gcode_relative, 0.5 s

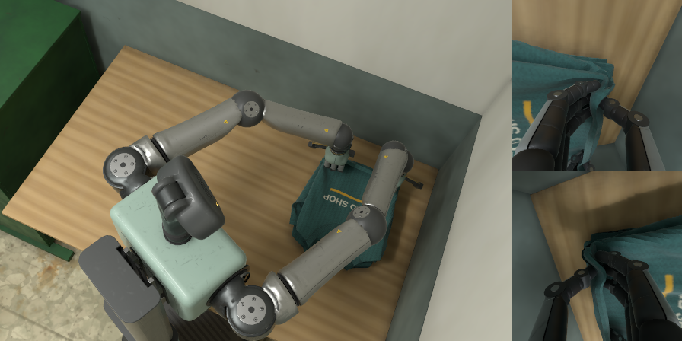R 778 -166 109, 27 5 -96, -91 -32 -27, 4, tips 0 -8 143, 23 7 145, 0 14 147, -23 8 146. L 698 6 107, 26 6 -96, 83 50 25, 3, tips 0 8 143, 23 -4 145, 0 -13 147, -23 -6 146. Base. Camera -154 -400 1671, 35 31 -88, 74 -67 6

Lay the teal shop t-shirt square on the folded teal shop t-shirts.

T1 G91 G1 X8.7 Y4.2 Z-7.0 A0.3 B-0.4 C0.0 S0.6
T2 G91 G1 X7.7 Y3.7 Z-7.1 A0.3 B-0.5 C0.0 S0.0
